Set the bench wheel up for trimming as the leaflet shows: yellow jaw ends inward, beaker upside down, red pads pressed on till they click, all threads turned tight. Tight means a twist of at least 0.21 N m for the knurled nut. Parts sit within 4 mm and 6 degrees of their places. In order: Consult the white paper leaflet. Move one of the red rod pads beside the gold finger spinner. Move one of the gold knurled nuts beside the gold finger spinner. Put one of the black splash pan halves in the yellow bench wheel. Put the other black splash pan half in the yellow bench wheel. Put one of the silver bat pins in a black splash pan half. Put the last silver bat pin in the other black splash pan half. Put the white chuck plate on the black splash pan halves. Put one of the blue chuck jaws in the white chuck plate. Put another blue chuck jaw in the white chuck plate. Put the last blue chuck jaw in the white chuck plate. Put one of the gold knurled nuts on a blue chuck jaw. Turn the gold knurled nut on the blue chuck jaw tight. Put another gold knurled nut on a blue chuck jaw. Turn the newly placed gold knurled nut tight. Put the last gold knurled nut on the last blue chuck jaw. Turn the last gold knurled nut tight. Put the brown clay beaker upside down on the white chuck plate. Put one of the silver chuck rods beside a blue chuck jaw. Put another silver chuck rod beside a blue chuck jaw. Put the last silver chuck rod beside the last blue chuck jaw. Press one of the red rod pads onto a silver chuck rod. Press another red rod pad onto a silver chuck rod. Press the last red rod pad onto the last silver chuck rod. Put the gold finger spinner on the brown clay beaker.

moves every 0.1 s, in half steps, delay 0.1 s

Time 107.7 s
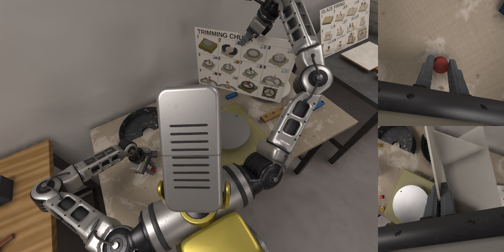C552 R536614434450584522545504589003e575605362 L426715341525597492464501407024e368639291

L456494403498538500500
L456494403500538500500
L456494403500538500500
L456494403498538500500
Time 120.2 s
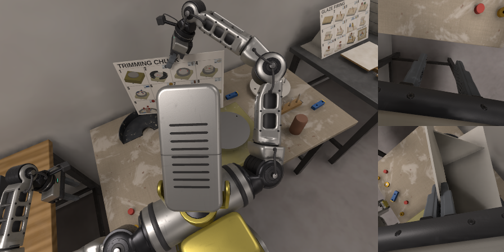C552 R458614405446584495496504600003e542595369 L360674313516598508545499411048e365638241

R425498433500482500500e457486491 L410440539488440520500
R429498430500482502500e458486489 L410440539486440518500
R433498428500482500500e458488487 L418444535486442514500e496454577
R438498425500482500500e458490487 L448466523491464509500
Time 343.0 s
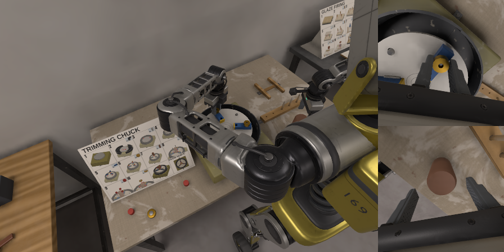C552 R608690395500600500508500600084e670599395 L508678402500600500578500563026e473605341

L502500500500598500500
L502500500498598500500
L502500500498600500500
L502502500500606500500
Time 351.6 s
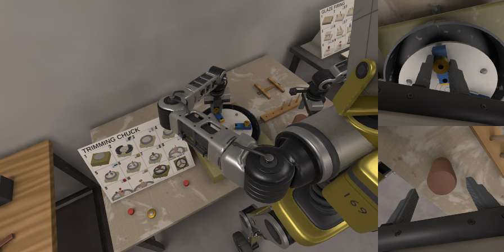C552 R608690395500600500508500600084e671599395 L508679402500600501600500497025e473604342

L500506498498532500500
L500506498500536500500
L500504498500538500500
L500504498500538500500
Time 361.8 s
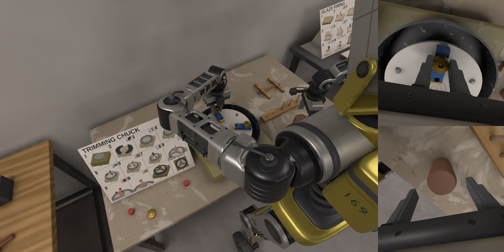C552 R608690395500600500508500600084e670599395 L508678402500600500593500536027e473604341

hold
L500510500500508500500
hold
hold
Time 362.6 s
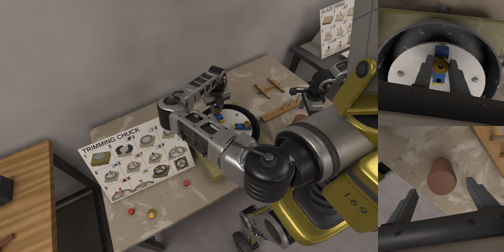C552 R608690395500600500508500600084e670599395 L508678402500600500595500532027e473604342

hold
L500500504
L501500506
hold
hold
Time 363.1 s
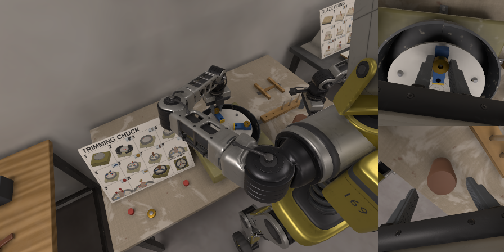C552 R608690395500600500508500600084e670599395 L508678402500600500595500532027e473604342

hold
hold
hold
L500500500500500500500
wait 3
L500500502500500500510
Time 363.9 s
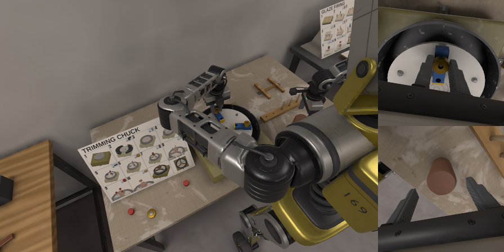C552 R608690395500600500508500600084e670599395 L508678402500600500595500532027e473604342

hold
hold
hold
R500508500 L500490498
R500530500 L500464498
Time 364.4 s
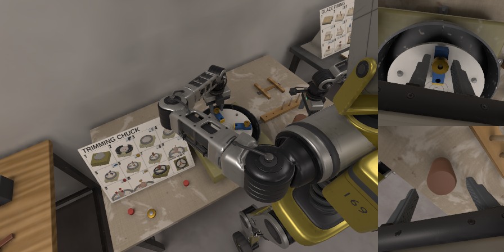C552 R608690395500600500508500600084e670599395 L509678402500600500595500532037e473604342

R500548502 L493448491500498500509
R500554502 L480460468500494500500
R500548500 L466484442500490500500
R500532500e496520500 L454506419500488500500
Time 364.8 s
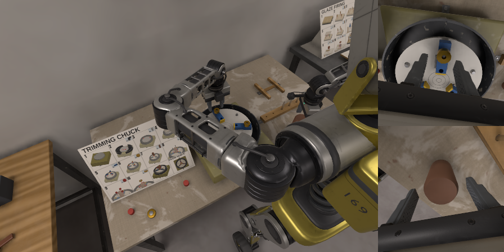C552 R608700395500600500508500600084e666604397 L506670397500600500594500535046e467600336

R500514500500500500469e503516496 L448516410500486500500
R500504500 L448518406500486500500
L446518406498486500500
L446518406498486500500
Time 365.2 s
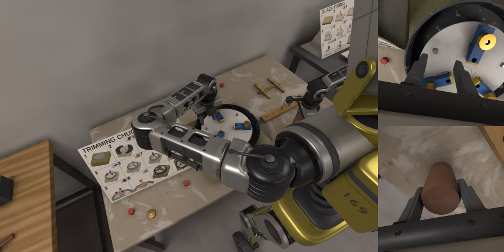C552 R608703395500600499508501600057e667606397 L495673378500600501590500544046e456600317

L446518406498486500500
L446518406500484500500
R500484502 L448518406500484500500
R500442502 L448518406498486500500
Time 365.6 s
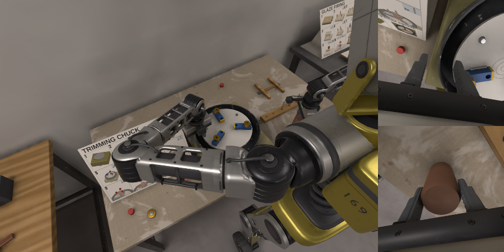C552 R608703395500600500508500600058e667606396 L483677358500600501584500554046e450600294

R500406500 L448518408498486500500
R498390498 L448522408498486500500
R492396497 L453530417500488500500
R475410495 L462546434500490500500
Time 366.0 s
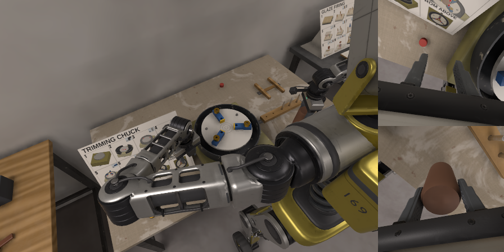C552 R608683395500600500508500600058e674598392 L472681339500600500578500563046e452599273

R453426494e469476526 L474566457
R424444491500502500500e434474553 L485588480500498500500
R408458487 L495604495e492524549
R399464484500502500500 L500608500
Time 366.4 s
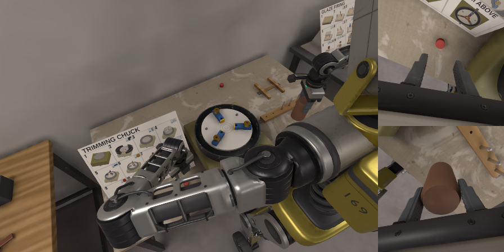C552 R596669394500600500509500600058e662593401 L468697331500600500576500565046e452602275

R397466485500502500500 L500590502
R397466485500502500500 L502550498
R399464484500502502500
R399464484500504502500
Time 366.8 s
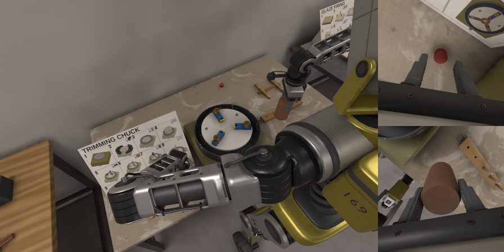C552 R574662390501600500510500600058e639591409 L468712331500600500576500565046e451607282

R397466485
R397466485
R397464485500502502500e396480493
R399464484
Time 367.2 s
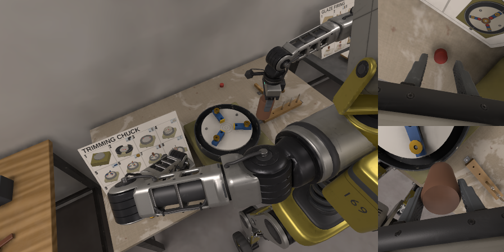C552 R552654387501600500512500599058e617588410 L468712331500600500576500565046e451606281

R399464484500502500500
R399466484500502500500
R402470486
R414482487502502502500
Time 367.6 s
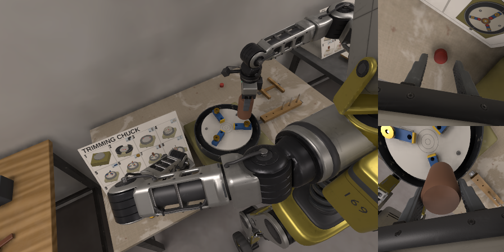C552 R531647384501600499513501599058e596585405 L468712331500600500576500565046e451606282

R434502490
R461528495500502502500
R482550500
R494564501
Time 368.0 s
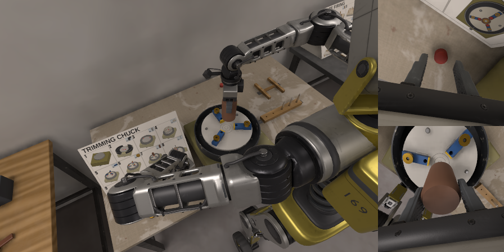C552 R518650382500600500515500599058e587588400 L468712331500600500576500565046e451606282

R500558500
R502532500
hold
hold
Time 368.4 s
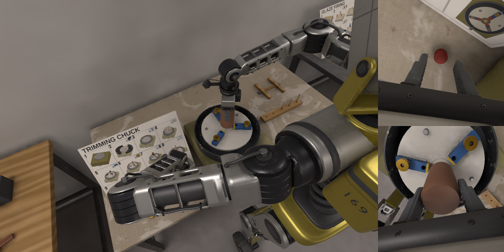C552 R518659382500600500515500599058e587592400 L468712331500600500576500565046e451606281

R500512500
R500524500
R500532500
R500530500
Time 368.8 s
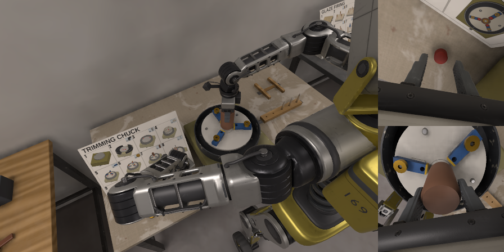C552 R518663382500600500515500599058e587595400 L468712331500600500576500565046e451606281

R500524500
R500516498
R500508498
hold
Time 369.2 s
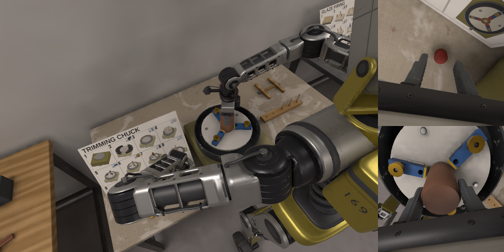C552 R518667382500600500515500599058e586597400 L468712331500600500576500565046e451606281

hold
R500500500500500500517
hold
hold
hold
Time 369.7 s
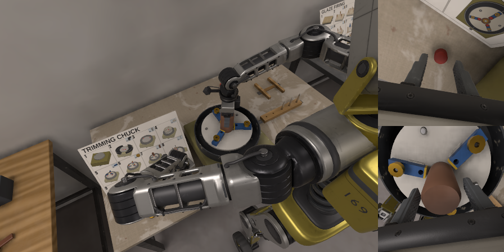C552 R518667382500600500515500599075e586597400 L468712331500600500576500565046e451606282

R500476500
R500434500
R504410503500500500460
R513416506500500500460
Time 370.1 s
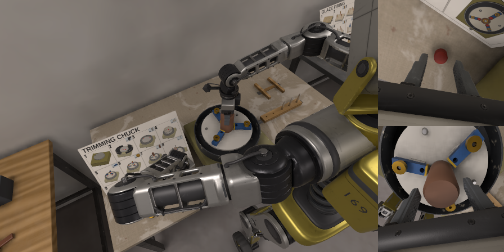C552 R518658382500600500515500599075e587591401 L468712331500600500576500565046e451606282

R528448517500498500462
R548486528
R565518538
R576540545
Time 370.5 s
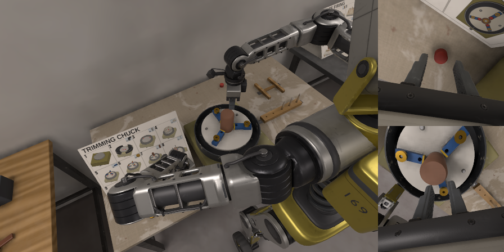C552 R526650386499600500514500599025e597588405 L468712331500600500576500565046e451606282

R583550548
R585554548
R585552548
R583552548e580516512
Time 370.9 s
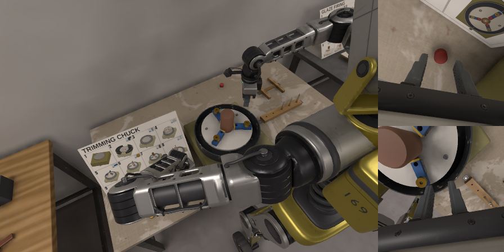C552 R543661396499600500514500599025e615593410 L468712331500600500576500565046e451606281

R583552548e577514504
R583550548
R584550546
R583552548500498500500
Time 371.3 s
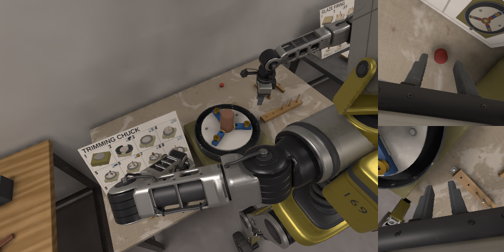C552 R561671406499600500514500599025e632596410 L468712331500600500576500565046e451606281

R583552548
R583550548
R585552548
R583552548
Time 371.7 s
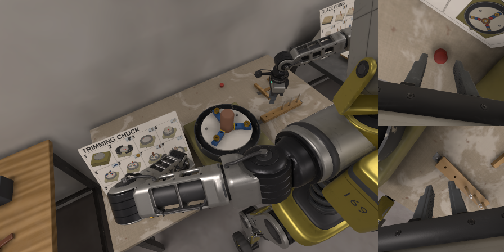C552 R579682417499600500513500599025e647601407 L468712331500600500576500565046e451606281

R583552548e548510482
R583550548e540508483
R565538536
R533518518
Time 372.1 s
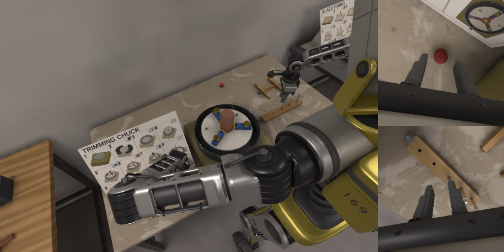C552 R596693427500600500513500599025e655603403 L468712331500600500576500565046e451606281

hold
hold
hold
hold
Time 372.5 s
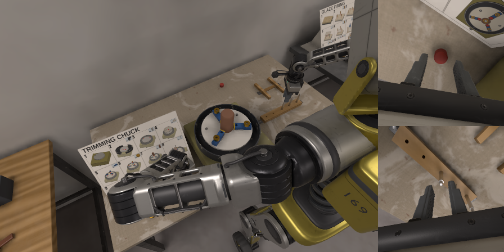C552 R598695428500600500513500599025e656603403 L468712331500600500576500565046e451606281

hold
R498500500
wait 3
R500520500
R500540500
